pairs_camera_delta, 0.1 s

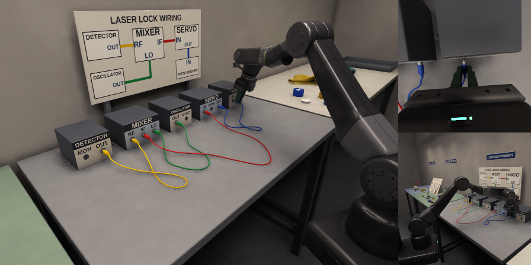R 190 -157 1252, -25 74 63, 70 -31 64, 12. Base. Camera 462, 0 -90 -44

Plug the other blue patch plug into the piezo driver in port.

position x=-6 y=-2 z=+4 rotation rx=+0.2 ry=-0.1 rz=+0.1 grip=-12 | base forward=+0 left=+0 turn_left=+0.0
